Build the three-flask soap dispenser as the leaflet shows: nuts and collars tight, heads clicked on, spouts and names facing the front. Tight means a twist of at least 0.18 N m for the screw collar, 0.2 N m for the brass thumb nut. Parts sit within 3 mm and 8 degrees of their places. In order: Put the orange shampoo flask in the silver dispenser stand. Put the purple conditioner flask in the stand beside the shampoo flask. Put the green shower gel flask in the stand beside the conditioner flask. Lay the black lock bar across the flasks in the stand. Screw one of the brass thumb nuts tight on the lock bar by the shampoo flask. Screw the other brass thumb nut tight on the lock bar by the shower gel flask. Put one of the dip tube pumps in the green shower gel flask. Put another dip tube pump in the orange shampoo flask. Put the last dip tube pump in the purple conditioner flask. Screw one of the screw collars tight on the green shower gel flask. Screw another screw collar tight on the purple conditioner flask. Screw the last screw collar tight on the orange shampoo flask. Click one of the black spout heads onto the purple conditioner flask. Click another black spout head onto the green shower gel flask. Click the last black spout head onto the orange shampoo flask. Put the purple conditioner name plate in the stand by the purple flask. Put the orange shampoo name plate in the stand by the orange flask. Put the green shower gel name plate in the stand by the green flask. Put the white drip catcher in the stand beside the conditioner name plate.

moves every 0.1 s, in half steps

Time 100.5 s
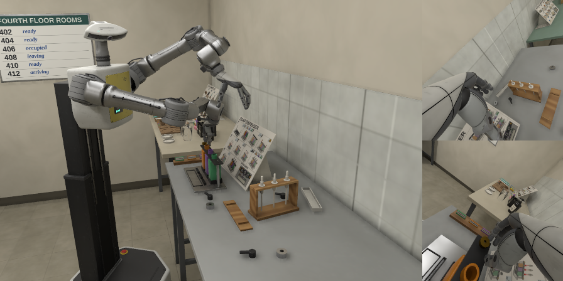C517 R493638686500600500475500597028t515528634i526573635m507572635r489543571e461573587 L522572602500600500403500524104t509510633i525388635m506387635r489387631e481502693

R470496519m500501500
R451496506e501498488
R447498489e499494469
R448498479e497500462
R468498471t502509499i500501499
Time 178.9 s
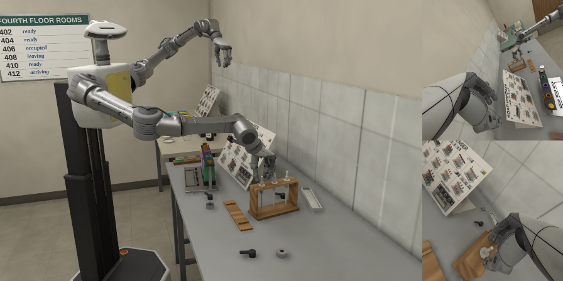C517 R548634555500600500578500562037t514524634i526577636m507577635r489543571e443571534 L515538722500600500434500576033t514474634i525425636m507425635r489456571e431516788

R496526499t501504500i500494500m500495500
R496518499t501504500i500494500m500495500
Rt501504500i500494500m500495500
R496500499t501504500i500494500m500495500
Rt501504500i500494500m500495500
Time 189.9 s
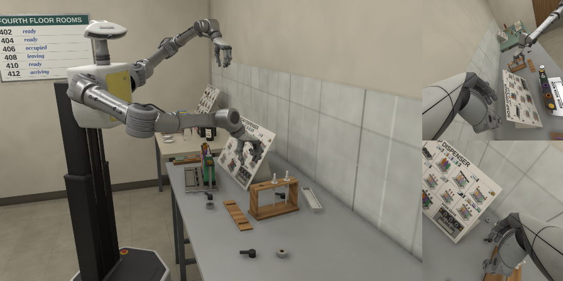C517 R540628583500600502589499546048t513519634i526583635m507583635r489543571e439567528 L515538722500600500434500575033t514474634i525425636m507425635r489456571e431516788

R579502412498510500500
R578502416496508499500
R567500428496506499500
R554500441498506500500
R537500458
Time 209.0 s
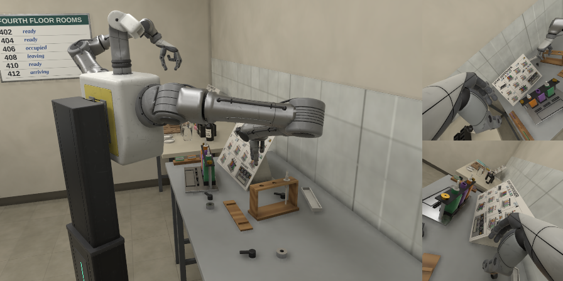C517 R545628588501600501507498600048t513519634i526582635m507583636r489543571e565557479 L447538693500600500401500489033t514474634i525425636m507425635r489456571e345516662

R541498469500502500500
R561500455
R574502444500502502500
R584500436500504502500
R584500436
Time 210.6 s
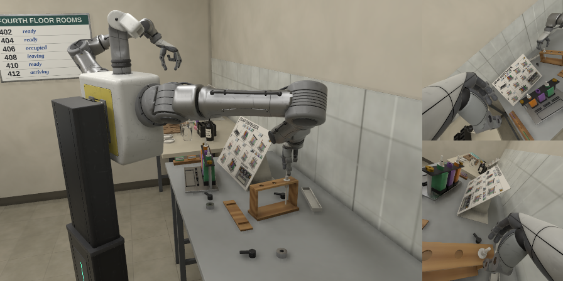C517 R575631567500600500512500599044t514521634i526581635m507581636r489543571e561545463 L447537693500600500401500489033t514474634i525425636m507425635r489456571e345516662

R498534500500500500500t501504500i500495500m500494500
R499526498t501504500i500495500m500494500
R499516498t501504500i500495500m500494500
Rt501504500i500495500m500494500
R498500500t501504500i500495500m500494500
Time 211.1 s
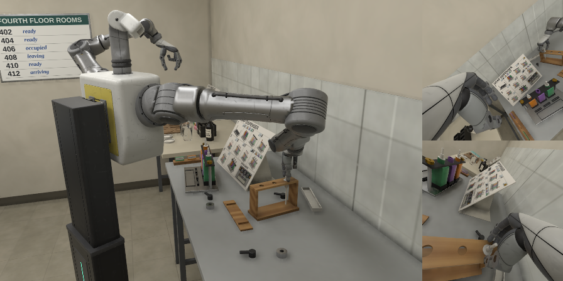C517 R575639567500600500512500599028t515528634i526572636m507571636r489543571e561549463 L447537693500600500401500489033t514474634i525425636m507425635r489456571e345516662

Rt501504500i500495500m500494500
Rt501504500i500495500m500494500
Rt501504500i500494500m500494500
Rt501504500i500494500m500494500
Rt501504500i500494500m500494500
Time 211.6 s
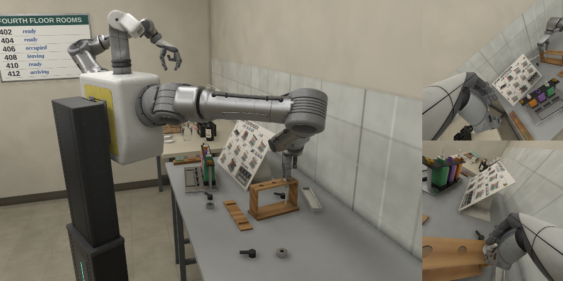C517 R575639567500600500512500599013t516533634i526563636m507561636r489543571e561549464 L447537693500600500401500489033t514474634i525425636m507425635r489456571e345516662

Rt501504500i500494499m500494499
Rt501504500i500494499m500495499
Rt500502500i500495500m500499499
Rt500505498i499498499m499497498
Rt501511496i498497498m499495497r500500497
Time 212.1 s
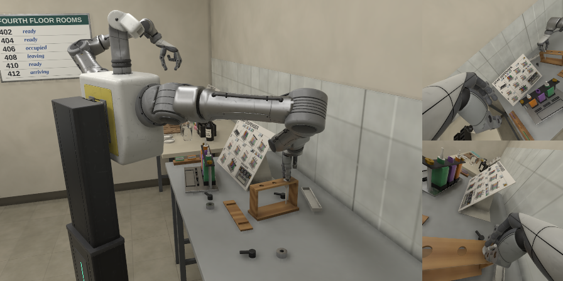C517 R575639567500600500512500599005t516536634i527558636m507557635r489543571e561549464 L447537693500600500401500489033t514474634i525425636m507425635r489456571e345516662

Rt501512496i498496497m499494497
R499500498t501511497i498495498r500500497
Rt500510497i499494498r500500497
Rt500510497r500500497
Rt500510497r500500497
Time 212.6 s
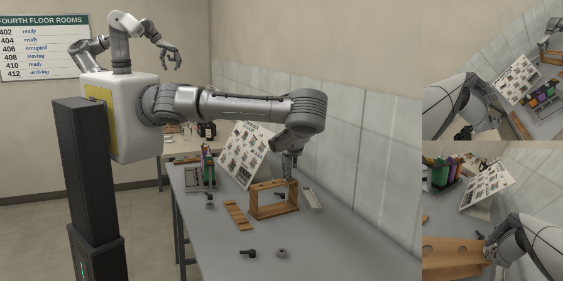C517 R575639567500600500512500599003t517538634i526559635m506556635r489543566e561549464 L447537693500600500401500489033t514474634i525425636m507425635r489456571e345516662

Rt500510497i498494498m500495498r500501497
Rt500510497r500501497
R499494498t500510497r500501497
R499476498t500510497
R498454500t500510497r500501498
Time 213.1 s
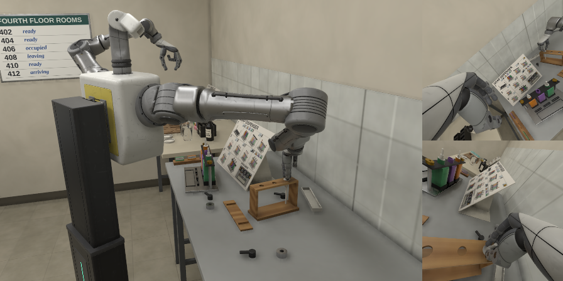C517 R575638567500600500512500599003t517538634i526559635m506556635r489545562e561548463 L447537693500600500401500489033t514474634i525425636m507425635r489456571e345516662

R498436500t499510497
R496426499t499510497r500502499
R498422500t499510497i498493497
R498422500t499510497
R498424501t499512496i498492497m500495498
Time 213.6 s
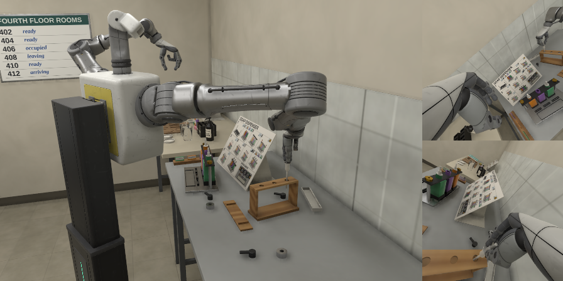C517 R575620567500600500512500599003t517538634i525559635m506556635r489547560e559537460 L447537693500600500401500489033t514474634i525425636m507425635r489456571e345516662

R495426503t499511497i499493498m500496499
R482432516t499510497m500497499e499468512
R465442533t499510497
R443452554t499510497m500496498
R426460572t498510497
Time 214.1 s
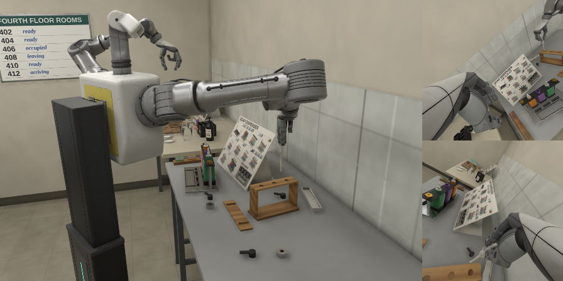C517 R568602574500600500512500599003t517538634i526558636m507556635r489547560e559530463 L447537693500600500401500489033t514474634i525425636m507425635r489456571e345516662

R418474581500502500500t499511496i498493497m500495497
R414484582t499513496i498492497e527514583
R412492581t499515495i498491496m499494497e525516591
R414496582t499515495e522524602
R414500582502502500500t499516495m499493497e517526607
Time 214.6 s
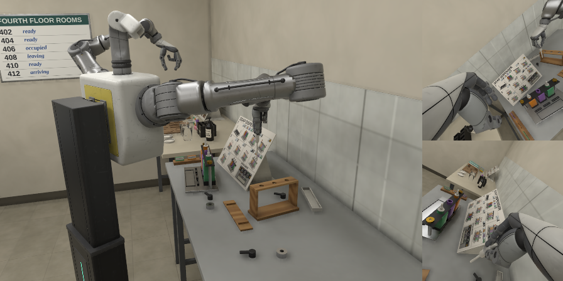C517 R546598597500600500513500599002t517538634i526558635m506555635r489547560e566534486 L447537693500600500401500489033t514474634i525425636m507425635r489456571e345516662

R414500582t499516495
R414500582t499515495i497491497
R414496582t498515495
R414498580t498515495i497489496m500495498e485516618
R414498580502502499500t498515495e477514618
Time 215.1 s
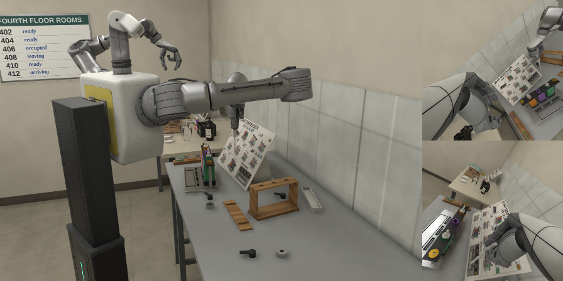C517 R523598619500600500514500599001t517539634i526559636m506554635r489547560e565539517 L447538693500600500401500489033t514474634i525425636m507425635r489456571e345516662

R414500580t498515495e469512616
R415502578t498515495e462516612
R419506577t498515495e455516606
R425512572504502501500t498515495e454518594
R436514558t498515495
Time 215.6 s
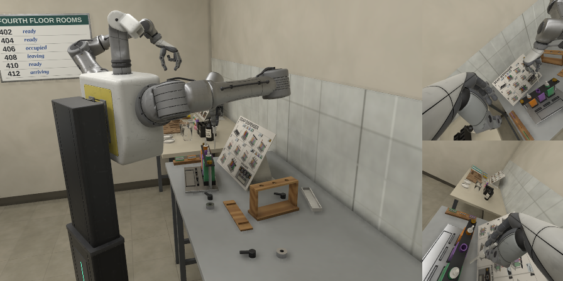C517 R500600641500600501516500599001t517539634i526559636m506554635r489547560e554542546 L447538693500600500401500489033t514474634i525425636m507425635r489456571e345516662

R453510542t498515495
R471506526t497515495
R482502514t497515495
R493500504t497512496i497490496m500497498
Rt496509497i498492497m500498499
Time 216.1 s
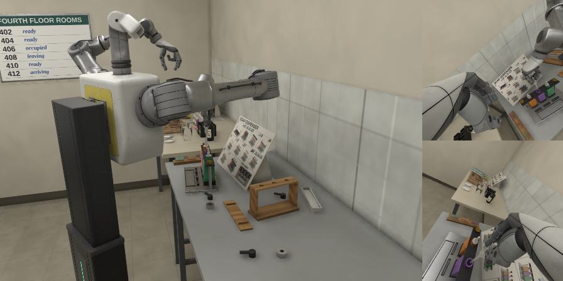C517 R492602649500600501516499599001t517539634i526559636m506554635r489547560e548545555 L447538693500600500401500489033t514474634i525425636m507425635r489456571e345516662

Rt496509497
Rt496510497
Rt496510497
Rt496510497
Rt496510497
R499496496t496510497
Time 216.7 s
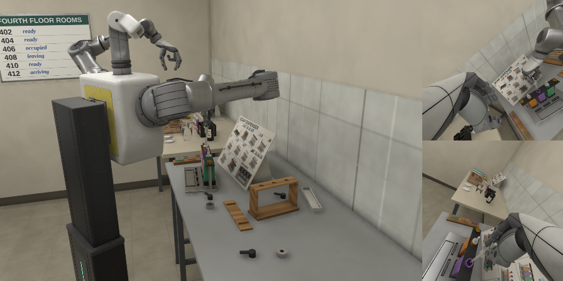C517 R492602649500600502516498599002t517539634i526559636m506555635r489547560e548545555 L447538693500600500401500489033t514474634i525425636m507425635r489456571e345516662

Rt496510497
Rt496510497
Rt496510497
Rt496510497
R501510496t496510497
R501530496t495510497i497491497
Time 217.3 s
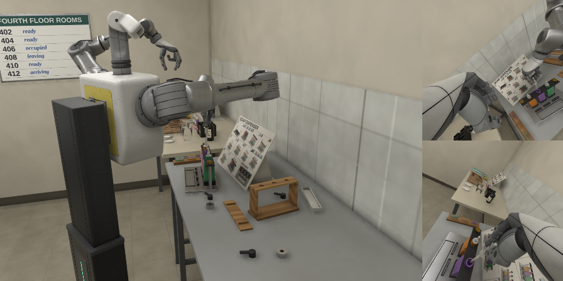C517 R492602649500600502516498599002t517539634i526559636m506555635r489547560e548545555 L447538693500600500401500489033t514474634i525425636m507425635r489456571e345516662

R499550496t495510496
R499564494502500499500t495510496
R501570494t495510496i498491496e496552499
R501568496t495510497e494548501
R499558496t495511496e494540501
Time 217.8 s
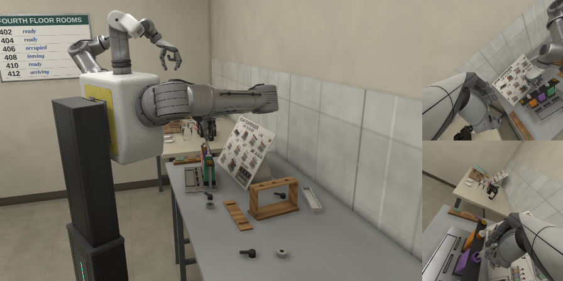C517 R492621648500600502516498599002t516538634i526558635m506554635r489547560e548557555 L447538693500600500401500489033t514474634i525425636m507425635r489456571e345516662

R499548496t495511497
R499538496t495511497i498492497
R499538496t495511497
R501532496t495511496
R501524496t495510496
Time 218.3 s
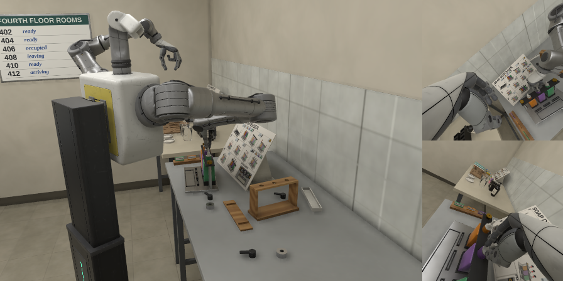C517 R492631648500600502516498599002t517538634i526558636m506555635r489547560e546566555 L447538693500600500401500489033t514474634i525425636m507425635r489456571e345516662

R499514498t495510497
R499506498t495510497
Rt495510497
Rt495511496
Rt495510497
Rt497505498i499496498m500499499
Rt500499500i500499500m500499500
Ri500501500m500501500
Rt500499500
Ri500501500m500502500
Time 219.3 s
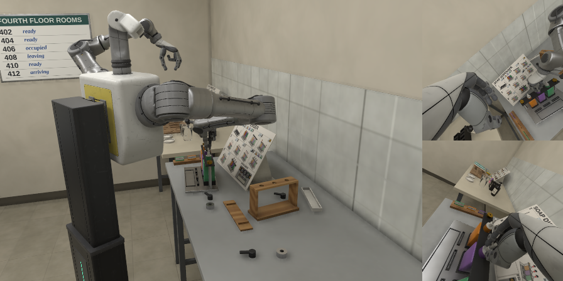C517 R492633648500600503516497599005t516537634i527560636m506555635r489547560e546568554 L447538693500600500401500489033t514474634i525425636m507425635r489456571e345516662

Rt500499500i500501500m500502500
Rt499495500i500505499m500507500
Rt499492500i501512499m500515500r500498505
Rt498490500i499514499m500518500r500497507
Rt498489500i499512500m500515500r500498508
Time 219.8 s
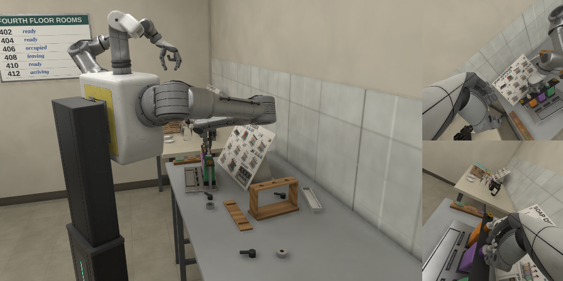C517 R492633648500600503516497599024t515529634i527571635m506569635r489545564e546568554 L447538693500600500401500489033t514474634i525425636m507425635r489456571e345516662

Rt498489500i499510500m500511500r500499506
Rt498489500i500509501m501510500
Rt498489500i500510501m501510501r500500502
Rt498489500i500511500m500511500r500500501
Rt498489500i500511500m500511500
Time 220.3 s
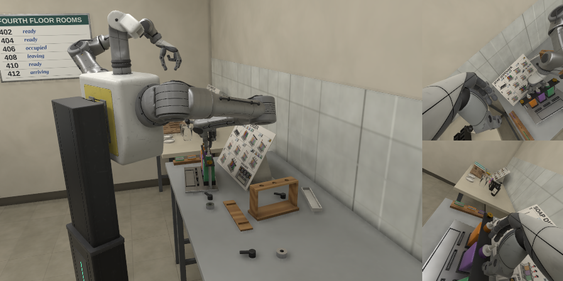C517 R492633648500600503516497599058t512512634i526586636m507587636r489544571e546568554 L447538693500600500401500489033t514474634i525425636m507425635r489456571e345516662

Rt499492500i500509500m500509500
Rm500505500
Rt500499500
Rt500501500
Rt500502500
R501486496
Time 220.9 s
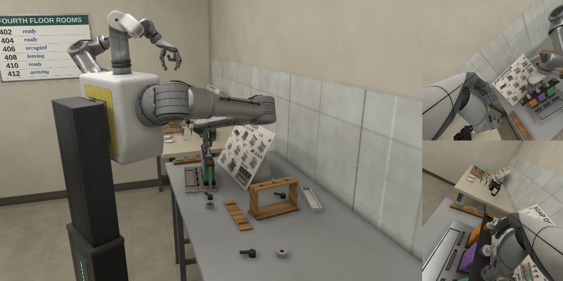C517 R492633648500600503516497599073t511506634i526595636m507595635r489544571e546568554 L447538693500600500401500489033t514474634i525425636m507425635r489456571e345516662

R501464496
R513444491500498500500e514456495
R532434479500494500500e529444474
R549446452500490500500e544446445
R559470420500482500500
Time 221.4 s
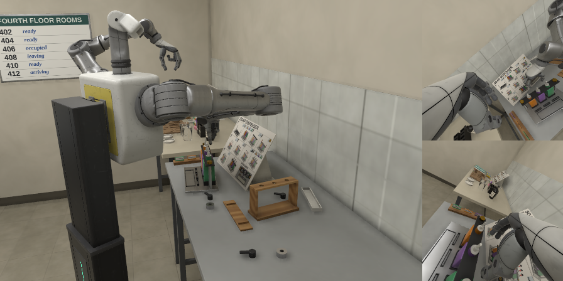C517 R498620644500600503512497599073t511506634i526595636m507595635r489544571e552557548 L447538693500600499401500489033t514474634i525425636m507425635r489456571e345516662

R564488398498478500500
R564498390498476500500
R560500391498476501500e541470384
R560502391498476501500e534460381 Le505500503
R560500391498476501500e523452380
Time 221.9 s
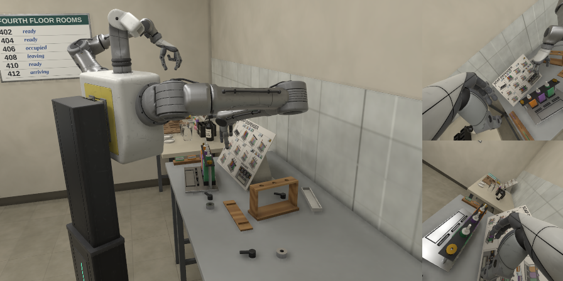C517 R515619617500600503491497600073t511506634i526595636m507595635r489544571e565549517 L447537693500600500401500489033t514474634i525425636m507425635r489456571e344515662

R560502389498476501500e515448380
R562498392498476500500
R562500390498476500500
R558502389498476501500
R558500391498476501500
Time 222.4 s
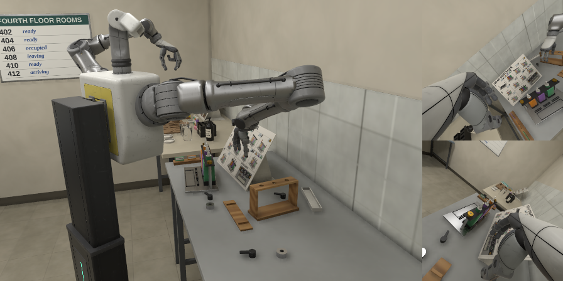C517 R532619589500600503469497595073t511506634i526595636m507595635r489544571e566535486 L447538693500600500401500489033t514474634i525425636m507425635r489456571e344515662

R553500387498476501500
R547500384496476499500
R539500382496476499500
R529498382496476501500
R523498380496476501500
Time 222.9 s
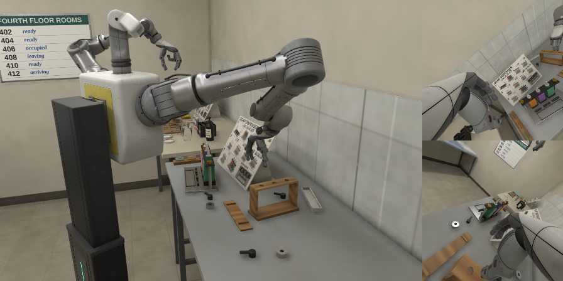C517 R544619559500600502449498586073t511506634i526595636m507595635r489544571e557519464 L447538693500600499401500489033t514474634i525425636m507425635r489456571e344515662

R522500378496474501500
R524500376498474501500
R524500376498476501500
R524500378496476499500
R524500378496474499500
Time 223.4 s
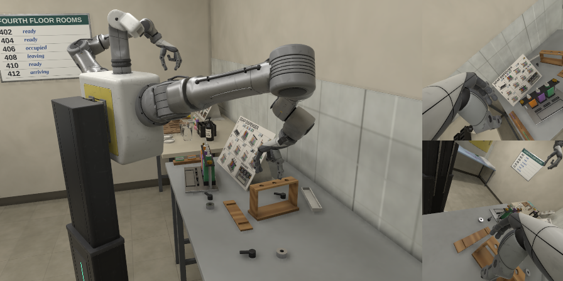C517 R550619530500600502433498574073t511506634i526595636m507595635r489544571e545521441 L447537692500600500401500489033t514474634i525425636m507425635r489456571e345515662

R524502378496474501500
R523504380496476501500
R522524386496478501500
R517552399496480501500
R509582424498484501500
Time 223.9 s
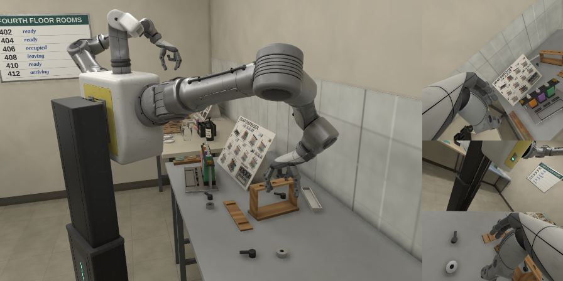C517 R556622499500600502419499558073t511506634i526595636m507595635r489544571e537521432 L447537692500600500401500489033t514474634i525425636m507425635r489456571e345515662

R499606452
R494616474496496499500e552534548
R492614482e553538552
R493596486499498498500e546542546
R489578487500498498500e535540535
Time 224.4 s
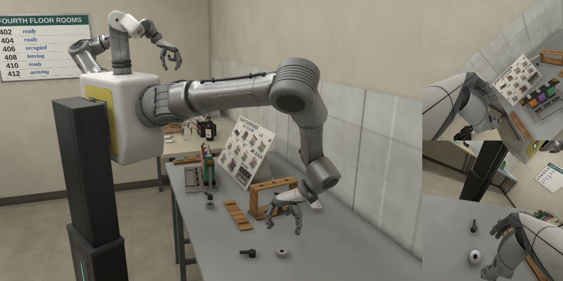C517 R556653489499600500415499553073t511506634i526595636m507595635r489544571e549531443 L447537693500600500401500489033t514474634i525425636m507425635r489456571e345516662

R492556490
R494536492
R497518497
R498506500
hold
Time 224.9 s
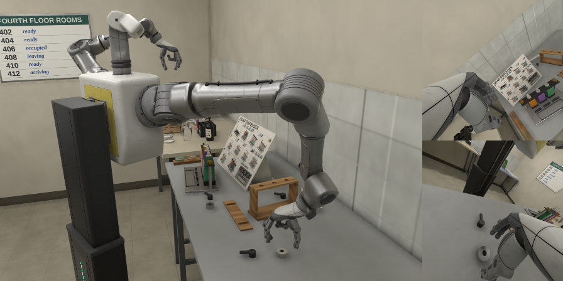C517 R555662488500600500415500552073t511506634i526595636m507595635r489544571e552536447 L447537692500600500401500489033t514474634i525425636m507425635r489456571e345516662

hold
hold
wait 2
R498498501
hold
hold
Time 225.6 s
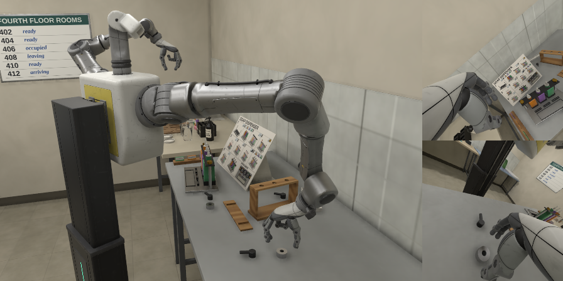C517 R555662488500600500415500552073t511506634i526595636m507595635r489544571e552536447 L447537693500600500401500489033t514474634i525425636m507425635r489456571e345516662

hold
R500516502t500502500i500498500m500497500
R501532502498498500500t501503500i500496500m500495500
R501536502t501504500m500495500
R500532500t501504500i500496500m500495500
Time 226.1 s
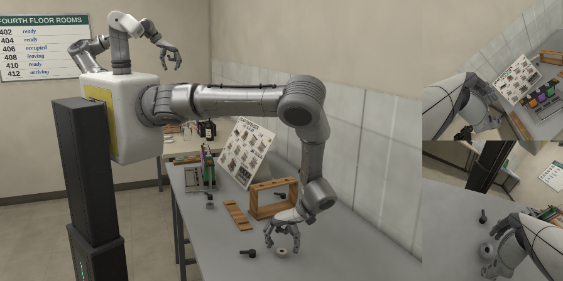C517 R556668489500600500414500551066t512509634i526592636m507591635r489544571e554540450 L447537693500600500401500489033t514474634i525425636m507425635r489456571e345516662

R499524498t501504500i500496500m500495500
R497516497t501504500i500496500m500495500
Rt501504500i500495500m500495500
Rt501504500i500495500m500495500
Rt501504500i500495500m500495500
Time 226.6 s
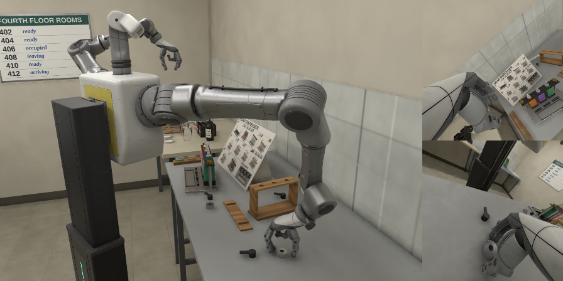C517 R555672488500600500414500551053t513515634i526585636m507583635r489544571e555543451 L447537692500600500401500489033t514474634i525425636m507425635r489456571e345516662

Rt501504500i500495500m500495500
Rt501504500i500494500m500495500
Rt501504500i500494500m500495500
Rt501504500i500494500m500495500
Rt501504500i500494500m500495500
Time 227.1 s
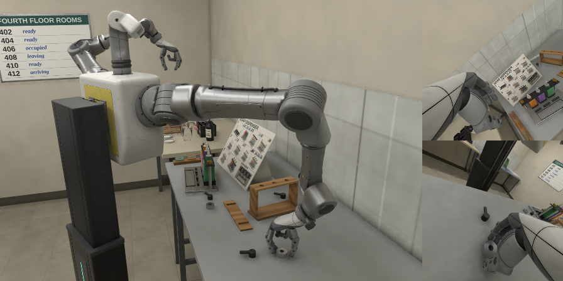C517 R556672488500600500414500552039t514521634i526577636m507576635r489544571e555543451 L447537693500600500401500489033t514474634i525425636m507425635r489456571e345516662

R498500500t501504500i500494500m500495500
Rt501504500i500494500m500495500
Rt501504500i500494500m500495500
Rt500499500i500498500m500495500
Rt500505499i499497499m500498499
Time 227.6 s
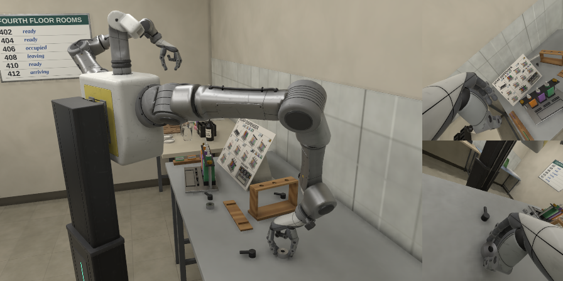C517 R555672489500600500414500552031t514523634i526570636m507569636r489544571e555543451 L447537693500600500401500489033t514474634i525425636m507425635r489456571e345516662

Rt501513498i499494498m500496498r500500498
Rt502519496i499492497m500495497r500500497
Rt501515497i499493498m500495498r500500497
Rt501515497i499492498m500494498r500500497
Rt501514497i498491498m500493498r500500497
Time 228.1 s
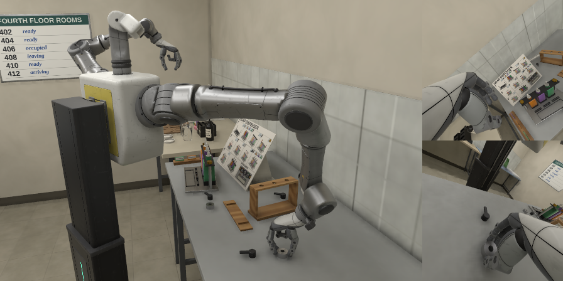C517 R556672489500600500414500552028t514525634i526570636m507569635r489544567e555543451 L447537693500600500401500489033t514474634i525425636m507425635r489456571e345516662

Rt501515497r500500497
Rt501515497r500501497
Rt501515497r500501497
R498494500t501515497r500501497
R498474500t501515497r500501497e497478497
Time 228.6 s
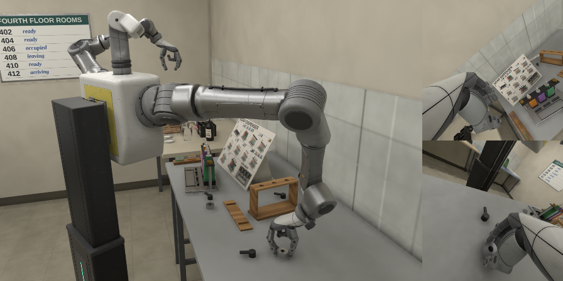C517 R555672489500600500414500552028t514525634i526570636m507569635r489545563e555543451 L447537693500600500401500489033t514474634i525425636m507425635r489456571e345516662

R499450498t501515497e489462487
R498420500t501515497r500501499e476446471
R498398500t501516496
R498384500t501518496i499490497m499492497
R500380502t502520495i499489497m499491496
